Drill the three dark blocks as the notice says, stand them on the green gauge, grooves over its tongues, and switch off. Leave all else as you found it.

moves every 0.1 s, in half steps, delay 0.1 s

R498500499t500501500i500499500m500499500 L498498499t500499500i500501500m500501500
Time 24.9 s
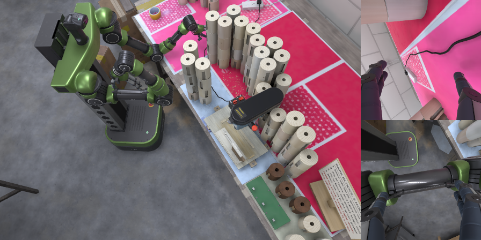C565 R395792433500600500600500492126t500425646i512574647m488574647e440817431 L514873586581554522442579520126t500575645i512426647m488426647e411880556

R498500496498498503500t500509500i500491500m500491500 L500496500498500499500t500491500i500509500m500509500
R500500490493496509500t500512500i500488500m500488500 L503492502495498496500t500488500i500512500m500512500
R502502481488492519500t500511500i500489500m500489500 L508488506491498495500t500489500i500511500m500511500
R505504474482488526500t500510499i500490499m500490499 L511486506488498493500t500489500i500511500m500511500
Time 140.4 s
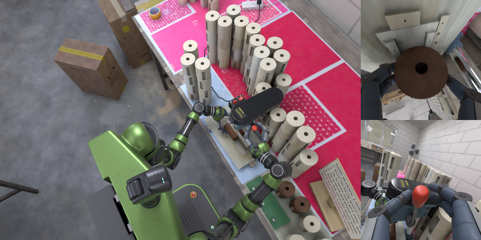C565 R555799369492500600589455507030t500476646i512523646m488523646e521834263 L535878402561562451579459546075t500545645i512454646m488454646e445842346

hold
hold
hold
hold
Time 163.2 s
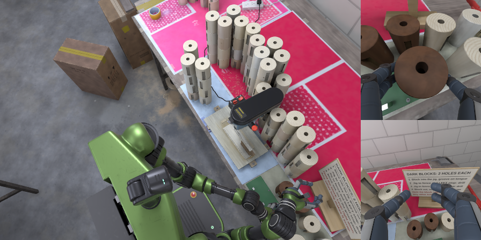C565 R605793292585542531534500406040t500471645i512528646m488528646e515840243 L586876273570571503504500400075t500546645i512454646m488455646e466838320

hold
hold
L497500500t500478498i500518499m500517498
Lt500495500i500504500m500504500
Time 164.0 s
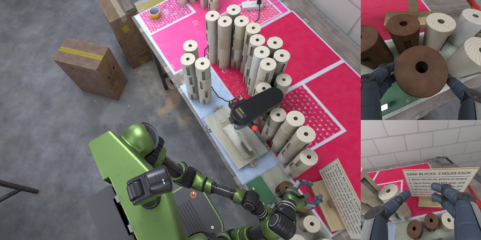C565 R605793292585542531534500406040t500471645i512528646m488528646e515840243 L586876273570571503504500400080t500548645i512451646m488452646e466838320

Lt500505500i500496500
Lt500503500i500498500m500498500
hold
hold
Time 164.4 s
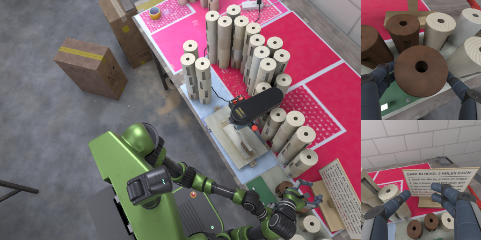C565 R605793292585542531534500406040t500471645i512528646m488528646e515840243 L586876272570571503504500400088t500553645i512448647m488448646e466838320

L494492501
L484474500
L474454500
L466434504
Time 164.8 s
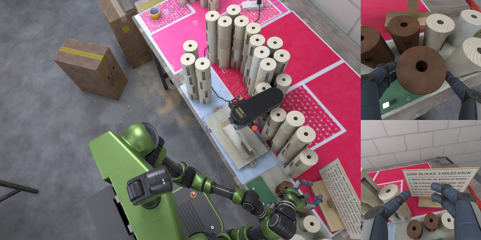C565 R605793292585542531534500406040t500471645i512528646m488528646e515840243 L585874273570571503504500400088t500553645i512448647m488448646e465838320

L464424517t500502500i500498500m500498500
L469422542
L479432572t500502500
L489448598500498500500
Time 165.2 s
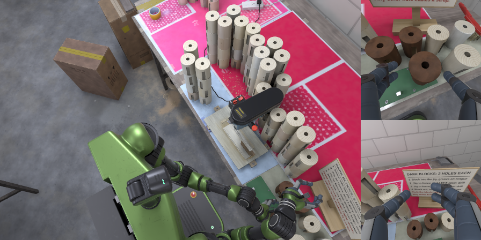C565 R605793292585542531534500406040t500471645i512528646m488528646e515840243 L579862277570571503504500400090t500554645i512447647m488447646e461840322

L496464612
L498486613500496500500
L498500603
L498508583501496498500
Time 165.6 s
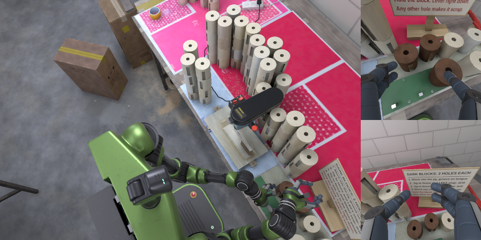C565 R605793292585542531534500406040t500471645i512528646m488528646e515840243 L579856293570571503505500400091t500555645i512446647m488447646e458841327

L499508560501496498500
L498504534
hold
hold
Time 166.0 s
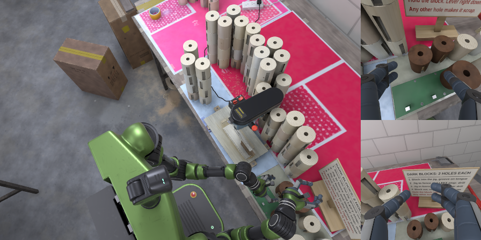C565 R605793292585542531534500406040t500471645i512528646m488528646e515840243 L579858305570571505507500400091t500555645i512446647m488447646e456841329

hold
hold
hold
L500500500
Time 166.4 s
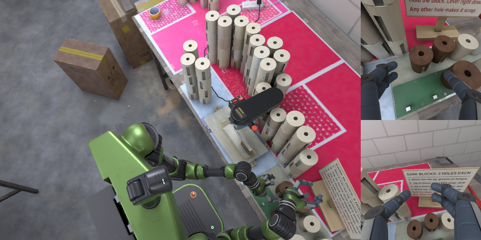C565 R605793292585542531534500406040t500471645i512528646m488528646e515840243 L579858305570571505507500400091t500555645i512446647m488447646e456841329

L514516501
L530536504
L550560504500498500500
L565576505
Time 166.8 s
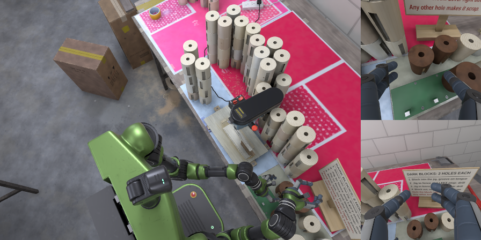C565 R605793292585542531534500406040t500471645i512528646m488528646e515840243 L582862306570571505507500400091t500555645i512446647m488447646e457841329

L568578505
L562568505t500496500i500504500m500505500
L550554504t500495500i500505500m500506500
L539540505t500495500i500505500
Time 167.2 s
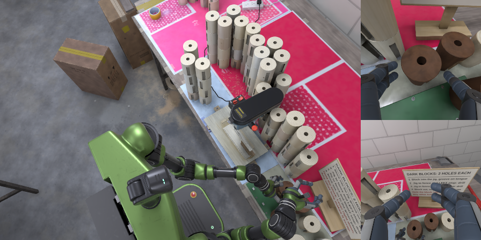C565 R605793292585542531534500406040t500471645i512528646m488528646e515840243 L594875306570571506508501400088t500553645i512448647m488449646e466839329

L523524503t500495500i500505500m500506500
Lt500495500i500505500m500506500
Lt500495500i500505500m500506500
Lt500494500
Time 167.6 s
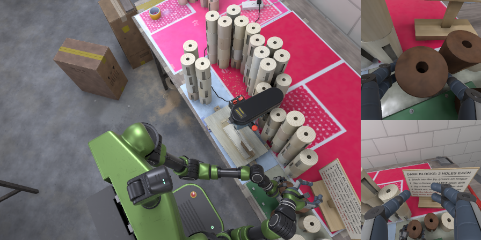C565 R605793292585542531534500406040t500471645i512528646m488528646e515840243 L598879307570571506508500400078t500549645i512453646m488454646e471837329

Lt500482499i500513500m500514500
Lt500470495i500522498m500522498
Lt500467494i500525497m500525497
Lt500466493i500526496m500527496
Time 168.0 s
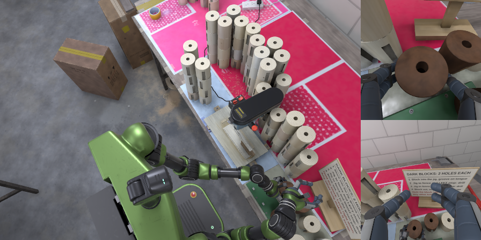C565 R605793292585542531534500406040t500471645i512528646m488528646e515840243 L598879307570571506508501400075t500546645i512454647m488455646e472837329

hold
hold
hold
hold
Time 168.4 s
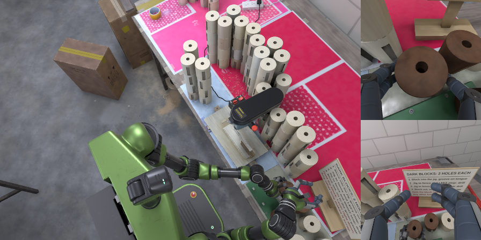C565 R605793292585542531534500406040t500471645i512528646m488528646e515840243 L598879307570571506508501400075t500546645i512454647m488455646e472837329

hold
hold
hold
hold
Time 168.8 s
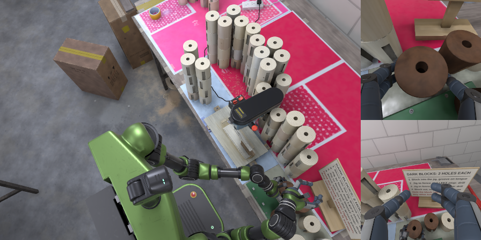C565 R605793292585542531534500406040t500471645i512528646m488528646e515840243 L598879307570571506508501400075t500546645i512454647m488455646e472837329

hold
hold
hold
L495478503497498500500
